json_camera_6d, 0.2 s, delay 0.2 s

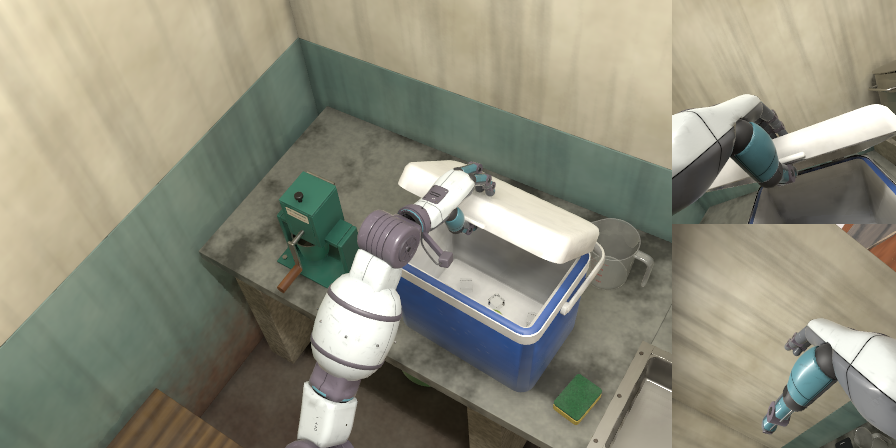R 637 -57 853, -59 -62 52, 79 -58 21, 119, tips 21 -14 152, 30 130 154, 6 130 155. L 273 -33 1489, 57 20 80, -35 94 2, 53, tips 21 -22 153, 30 -95 155, 6 -96 155. Camera 1677, -16 -59 -79
{"right": {"position": [0.637, -0.057, 0.853], "rotation": [-0.171, -0.531, -0.830, 0.788, -0.579, 0.209], "gripper": 0.119, "thumb": [0.021, -0.014, 0.152], "index": [0.030, 0.130, 0.154], "middle": [0.006, 0.130, 0.155]}, "left": {"position": [0.273, -0.033, 1.489], "rotation": [0.742, 0.289, -0.605, -0.350, 0.937, 0.018], "gripper": 0.053, "thumb": [0.021, -0.022, 0.153], "index": [0.030, -0.095, 0.155], "middle": [0.006, -0.096, 0.155]}}

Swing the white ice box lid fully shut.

{"right": {"position": [0.638, -0.057, 0.853], "rotation": [-0.170, -0.531, -0.830, 0.789, -0.578, 0.208], "gripper": 0.119, "thumb": [0.021, -0.014, 0.152], "index": [0.030, 0.130, 0.154], "middle": [0.006, 0.130, 0.155]}, "left": {"position": [0.247, 0.038, 1.520], "rotation": [0.835, 0.254, -0.488, -0.180, 0.964, 0.193], "gripper": 0.065, "thumb": [0.022, -0.013, 0.153], "index": [0.030, -0.101, 0.155], "middle": [0.006, -0.101, 0.155]}}
